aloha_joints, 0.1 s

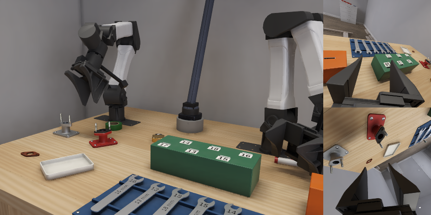R joints 17 -39 136 41 93 30, 286 -217 131, 65 14 -75, 13 95 29, 58. L joints -63 -6 161 28 8 95, 284 353 114, 88 -46 -15, -44 -89 14, 75. Camera 917 414 319, -84 -49 -23, -51 86 2
[-1.096, -0.108, 2.816, 0.486, 0.147, 1.657, 1.00, 0.302, -0.674, 2.373, 0.715, 1.627, 0.520, 0.77]

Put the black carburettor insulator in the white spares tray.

[-1.096, -0.108, 2.816, 0.486, 0.147, 1.657, 1.00, 0.467, -0.487, 2.251, 0.813, 1.772, 0.723, 0.77]
